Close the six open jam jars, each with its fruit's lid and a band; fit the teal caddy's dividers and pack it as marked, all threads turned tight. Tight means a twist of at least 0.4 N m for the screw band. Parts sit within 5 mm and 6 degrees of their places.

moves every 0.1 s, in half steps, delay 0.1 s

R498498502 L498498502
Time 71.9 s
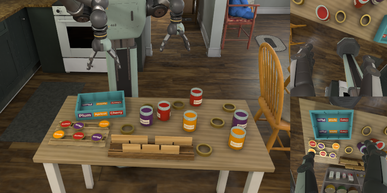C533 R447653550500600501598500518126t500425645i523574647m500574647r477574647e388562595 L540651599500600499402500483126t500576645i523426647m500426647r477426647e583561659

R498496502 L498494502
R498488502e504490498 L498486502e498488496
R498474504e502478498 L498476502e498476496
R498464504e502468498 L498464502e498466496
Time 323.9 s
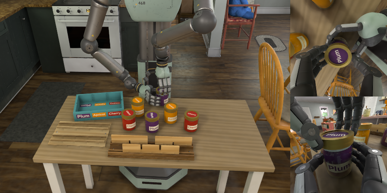C533 R522718575580509441440500420063t500457645i523537647m500538647r477539647e419651614 L521702573501600496476504597068t500542645i523464647m500456647r477463647e562591528

Lt500499500m500499500r500499500
L506498502500498498500t500502500i500498500m500497500r500497500
L504498502500476498500t500506500i500491500m500493500r500492500
L502500502500450500500t500509500i500487500m500493500r500490500
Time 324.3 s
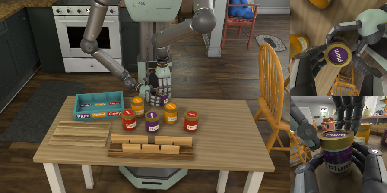C533 R522718575580509441440500420063t500457645i523537647m500538647r477539647e419651614 L522702574501600496476504597072t500544645i523462647m500454647r477461647e561591528

L500500502500424502500t500507500i500488500m500496500
L498498502500404500500t500503500i500495500m500499500
L498498502500396500500i500501500m500501500
L498500500498394500500t500499500i500502500m500502500
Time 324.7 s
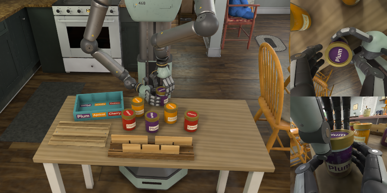C533 R522718575580509441441500420063t500457645i523537647m500538647r477539647e419651614 L522702574503600498424503565083t500550645i523450647m500449647r477453647e565595529

L500500500498394500500m500503500
L500498500500394500500m500503500
L500498502500394500500
L500500500498394500500
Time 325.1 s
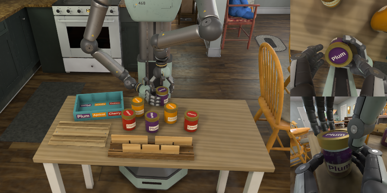C533 R522718575580509441441500420063t500457645i523537647m500538647r477539647e419651614 L522702573504600501400504491080t500549645i523452647m500451647r477453647e570600530

L500500500498394500500e524516507
L500500500500394500500
L502500500500394500500e516496499
L504500500500396500500
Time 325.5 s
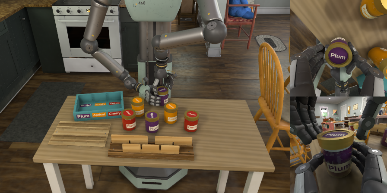C533 R522718575580509441441500420063t500457645i523537647m500538647r477539647e419650614 L522702573502600503437504422080t500549645i523452647m500452647r477453647e576604532

L500498500500394500500e522506505
L502498502500394500500
L502498502498392500500e522512507
L504500504500396500500t500499500i500501500m500501500r500502500e510498501
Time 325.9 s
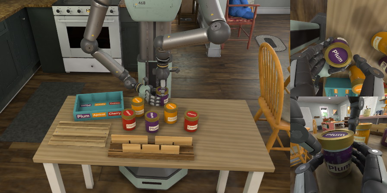C533 R522718575580509441441500420063t500457645i523537647m500538647r477539647e419650614 L522702573499600504512504401080t500549645i523452647m500452647r477452647e580605533

L502498502500414500500t500496500i500505500m500505500r500505500
L502498500500436500500t500492500i500508500m500508500r500508500
L500500502500466500500t500489500i500511500m500511500r500511500
Li500512500m500512500r500512500
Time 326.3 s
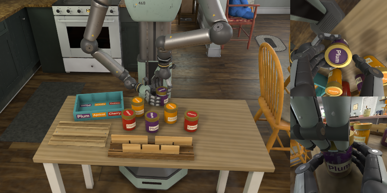C533 R522718575580509441441500420063t500457645i523537647m500538647r477539647e419650614 L522702573497600503565504424070t500545645i523457647m500457647r477458647e582606534

Lt500500501i500512500m500499500r500512500
L500500502500500500500t500494500i500501500m500503500r500501500
L502500500t500478497i500505499m500511499r500506499
Lt500464490i500511497m500519497r500513497
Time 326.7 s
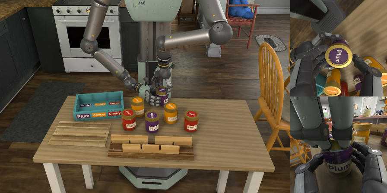C533 R522718575580509441441500420063t500457645i523537647m500538647r477539647e419650614 L522702573497600503566504425067t500543645i523465647m500458647r477464647e582607534

Lt500463488i500516496m500522496r500517496
Lt500462487i500519496m500525495r500521495
L500498504500504500500t500463488m500526495
L498498504500524500500
